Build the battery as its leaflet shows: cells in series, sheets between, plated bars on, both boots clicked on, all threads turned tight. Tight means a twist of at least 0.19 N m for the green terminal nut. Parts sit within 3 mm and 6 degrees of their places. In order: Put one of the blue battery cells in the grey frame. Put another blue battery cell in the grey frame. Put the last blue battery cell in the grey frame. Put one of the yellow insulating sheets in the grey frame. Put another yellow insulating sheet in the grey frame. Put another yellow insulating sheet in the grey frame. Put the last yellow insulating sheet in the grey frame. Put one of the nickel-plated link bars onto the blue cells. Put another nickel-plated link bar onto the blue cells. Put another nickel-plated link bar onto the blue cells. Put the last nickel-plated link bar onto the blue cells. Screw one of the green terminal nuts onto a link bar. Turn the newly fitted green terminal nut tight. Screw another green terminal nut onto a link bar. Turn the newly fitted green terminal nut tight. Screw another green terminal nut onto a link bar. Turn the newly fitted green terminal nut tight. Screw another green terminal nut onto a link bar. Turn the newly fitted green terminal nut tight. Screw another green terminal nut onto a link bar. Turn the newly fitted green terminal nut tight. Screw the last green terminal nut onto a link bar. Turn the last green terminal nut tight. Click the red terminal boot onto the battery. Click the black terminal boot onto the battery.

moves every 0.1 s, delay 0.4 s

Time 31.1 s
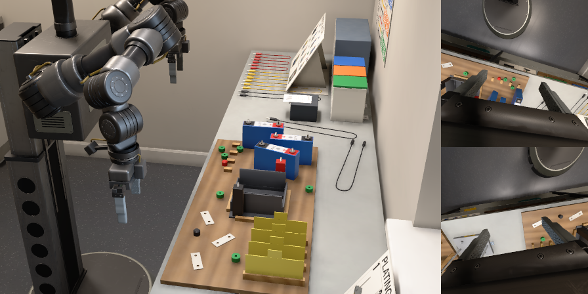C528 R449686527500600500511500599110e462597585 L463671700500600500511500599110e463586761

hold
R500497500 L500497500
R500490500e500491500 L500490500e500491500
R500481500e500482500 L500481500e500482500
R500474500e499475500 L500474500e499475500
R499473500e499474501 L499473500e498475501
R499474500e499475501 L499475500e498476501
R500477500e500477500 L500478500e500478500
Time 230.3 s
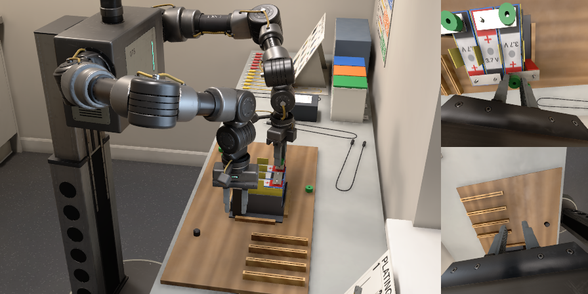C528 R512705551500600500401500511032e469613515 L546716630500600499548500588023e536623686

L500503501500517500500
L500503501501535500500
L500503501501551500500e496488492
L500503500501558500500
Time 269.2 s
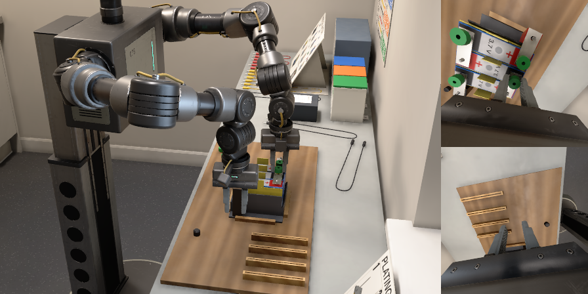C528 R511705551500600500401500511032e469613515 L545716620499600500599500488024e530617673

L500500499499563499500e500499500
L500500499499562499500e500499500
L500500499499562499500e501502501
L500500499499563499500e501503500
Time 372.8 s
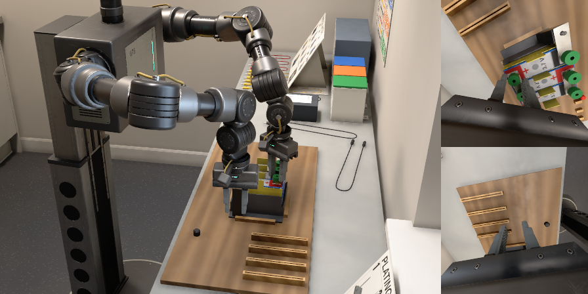C528 R512705551500600500401500511032e469614515 L542715609500600500432500574031e525618662

L469494558500497501500
L466502563500497501500
L466508564501497500500
L465513564501497501500
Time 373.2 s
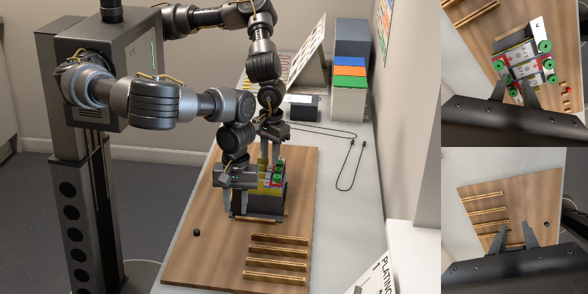C528 R511705551500600500401500511032e469614515 L536706620501600500431501572031e529609673

L466517563501497501500e509508540
L466523562500497501500e508513537
L468528559500497501500e507521531
L471534553500497501500e508533528
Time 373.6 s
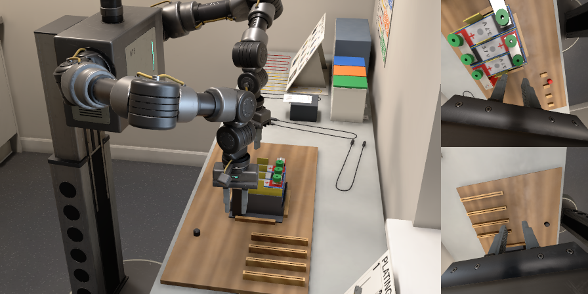C528 R512705551500600500401500511032e469614515 L524707644501600500428501569031e535606693

L476538545501497501500e507539521
L481540535501498500500
L487535524501499500503
L492526514500499500500
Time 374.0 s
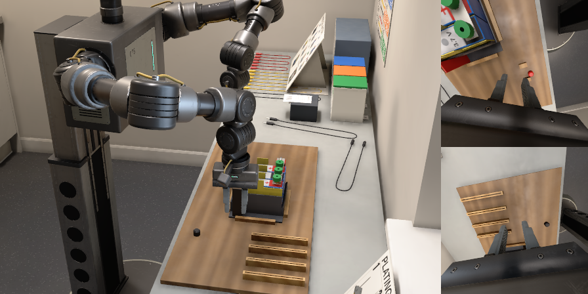C528 R511705551500600500401500511032e469614515 L511716667500600499425501566031e538611708

L497516507
L499508502
hold
hold
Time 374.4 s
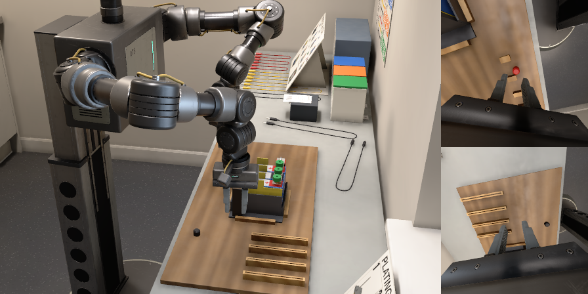C528 R512705551500600500401500511032e469614515 L504730679500600500423500564031e540627715

hold
hold
L500506499
L500514499e498518501
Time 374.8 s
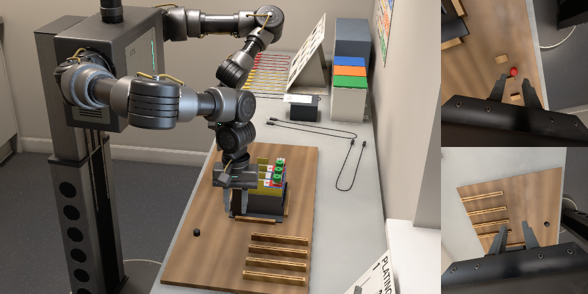C528 R512705551500600500401500511032e469614515 L503733680500600500423500564034e540631717

L500524498e497533505
L500528498
L500524499
L500515500
L500506500
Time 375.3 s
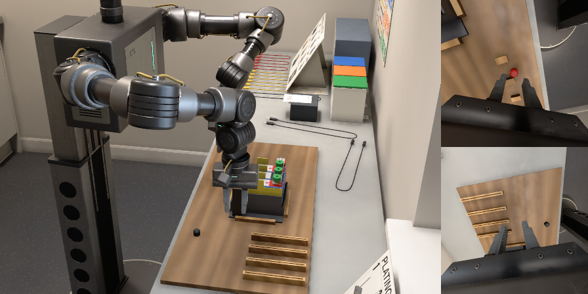C528 R511705551500600500401500511032e469614515 L503736680500600500423500564034e540634717

hold
hold
hold
L500500500500500500466
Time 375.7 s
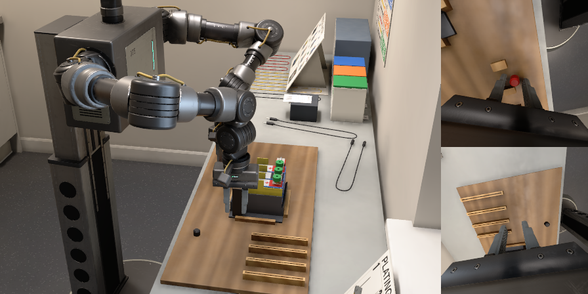C528 R512705552500600500401500511032e469614515 L503744679500600500423500564034e539644718

hold
hold
hold
hold
hold
